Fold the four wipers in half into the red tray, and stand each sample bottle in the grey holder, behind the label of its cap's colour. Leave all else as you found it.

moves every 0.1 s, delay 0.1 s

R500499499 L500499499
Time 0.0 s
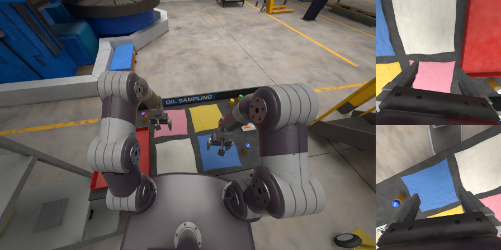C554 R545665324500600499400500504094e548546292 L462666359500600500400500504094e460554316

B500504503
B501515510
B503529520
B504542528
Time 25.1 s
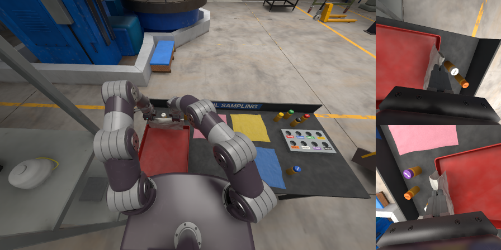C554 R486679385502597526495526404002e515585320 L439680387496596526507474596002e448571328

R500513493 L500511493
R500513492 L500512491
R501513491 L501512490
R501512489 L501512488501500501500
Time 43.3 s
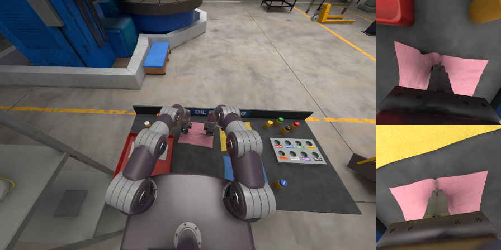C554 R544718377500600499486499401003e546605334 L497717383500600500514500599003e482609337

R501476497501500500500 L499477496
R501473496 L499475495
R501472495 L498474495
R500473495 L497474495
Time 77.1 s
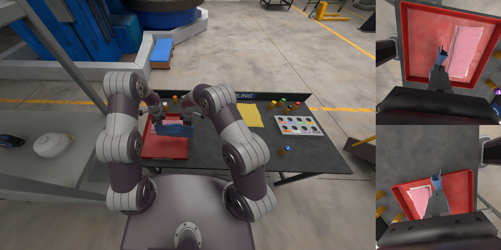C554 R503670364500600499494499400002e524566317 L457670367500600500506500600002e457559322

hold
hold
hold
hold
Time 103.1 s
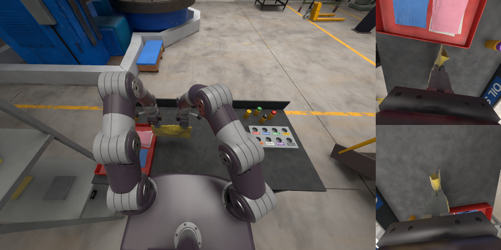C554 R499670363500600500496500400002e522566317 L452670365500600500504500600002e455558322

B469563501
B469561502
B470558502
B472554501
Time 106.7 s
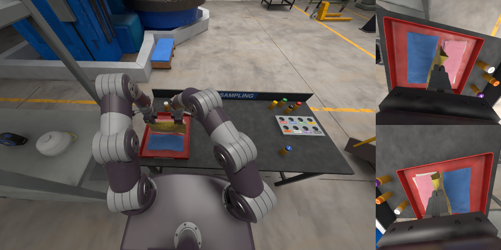C554 R488675376501598519497519402002e516573319 L441675377497598519504481598002e450562324

R490513510508500501500 L490512510508500502500
R493510507506500500500 L493510506506500502500
R497505503 L497505502504500501500
R500501500502500500500
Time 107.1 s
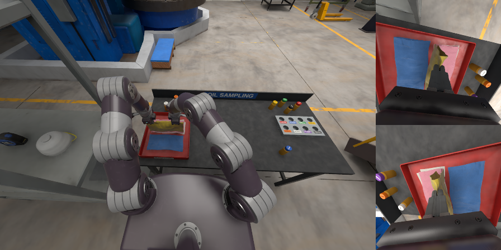C554 R485679378501597525497525403002e513578319 L439679380496597526504475597002e448566326

L501498499
hold
hold
hold
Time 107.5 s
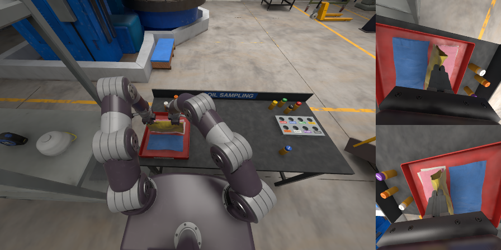C554 R485679378501597526497526403002e513578319 L438679380496596526504474597002e448566326

L501499499
hold
hold
hold
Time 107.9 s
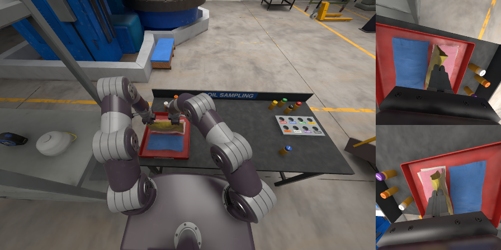C554 R485679378501597526497526403002e513578319 L439679380496596526504474597002e448566326

R501502498 L501503499
R500506498 L501507498
R500510497 L500511497
R500513495 L500513495500501500500
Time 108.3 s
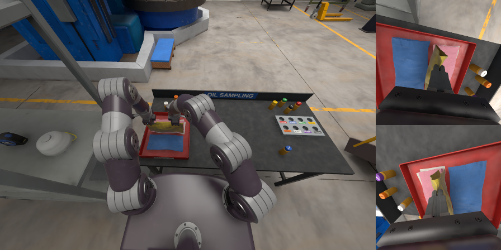C554 R485682378501597526497526403002e512579320 L438682379496597526504474597002e448568327

R500514492 L500513493501501500500
R501512490501499500500 L500512490
R501511488502499500500 L501511487502500501500
R501511486502500500500 L501511486503500501500
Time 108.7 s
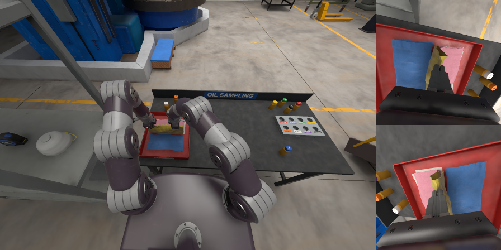C554 R485688374501596527498527404002e511581319 L438689375495596528505472596002e447571328

R501511485502500500500 L500511486503500501500
R500511486502500500500 L500511486502500501500
R500511487502500500500 L500510487502500501500
R500511487502500500500 L499510486502500501500
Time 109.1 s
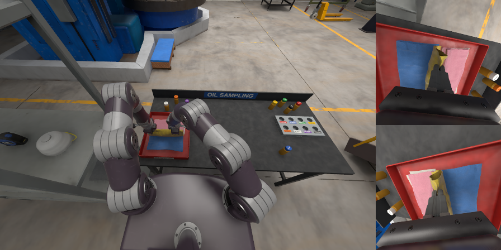C554 R484693369501595530497530405002e509583317 L438693370494595530506470595002e446573329

R500510486503500500500 L500510486503500501500
R500510486503500500500 L500510486
R501511486502500500500 L500510486503500501500
R501511486502500501500 L500511487
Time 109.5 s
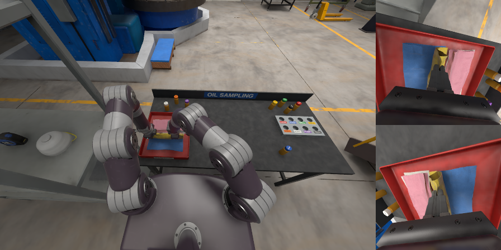C554 R484698363501594533498533406002e507586314 L438698365493594534506466594002e445577329

R501511486503500501500 L500511487502501501500
R501511487503500500500 L501511487503501501500
R500511487502500500500 L501511486503500501500
R500511487502500500500 L500510487503500501500
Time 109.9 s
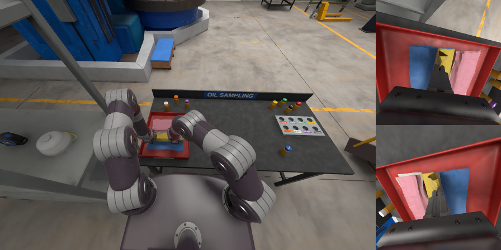C554 R484703358501593537497537407002e507590310 L438704360492592537507463593002e444581330

R500510487502500500500 L500510487502500501500
R501510486502500500500 L500510486502500501500
R501510486502500500500 L500510486502500501500
R500510486502500500500 L500510486502500501500
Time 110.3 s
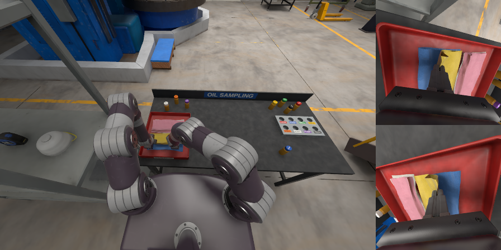C554 R484708352501592539497539408002e507595305 L438708354491591540507460592002e443587331

R500509487502500500500 L500509487502500501500
R501508488502500500500 L500508488502500501500
R501507490 L500506489
R501505492 L501505491501500501500
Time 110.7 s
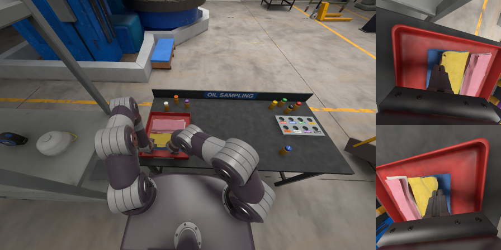C554 R484713347501591542497542409002e507599301 L437713349490590542508458591002e442592331

R501502494 L501502495
R500500498501500500500
hold
R501499499
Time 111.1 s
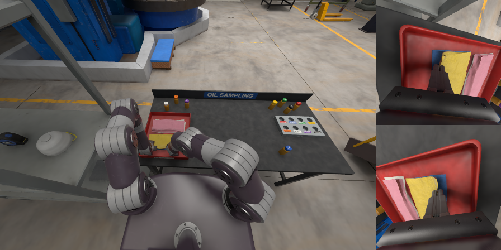C554 R484713347502591542498542409002e507600300 L437713348490590543508458590002e442593331

R501499499500500500522 L501499499500500500522
hold
hold
hold
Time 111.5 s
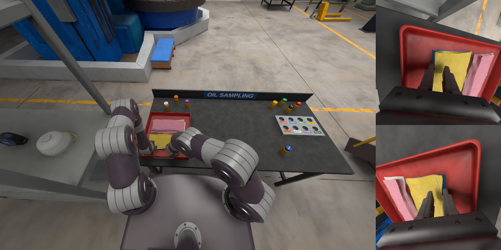C554 R484713347502591542498542409024e507599300 L437713348490590543508458590024e442593331

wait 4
R501496496 L500496497
R501492493 L500492494
R501488491500500501500 L501488492
R501486492 L501485492
R501484494499500500500 L501483494499500500500
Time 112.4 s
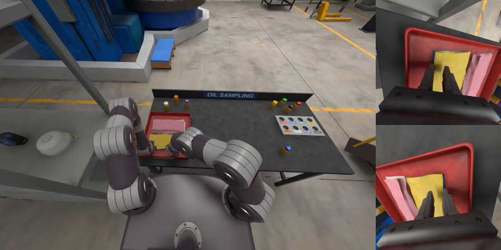C554 R484709344501591542497542409024e508595298 L437710346490590543508458590024e442588329

R501483496498500500500 L501482496498500500500
R501482497496500500500 L501482498496500499500
R501482498495500500500 L501482498495500499500
R500484498496501500500 L500484498496500499500
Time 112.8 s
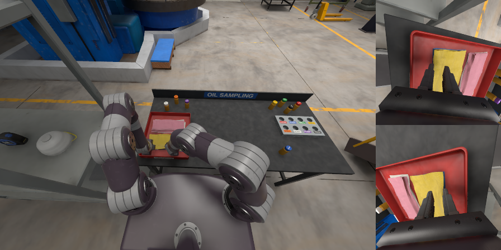C554 R484702343501592538497538408024e507586299 L437702345491592539508462592024e442579327

R501488499497500500500 L501488498496500499500
R501494499498500500500
R501498499 L501498499
hold
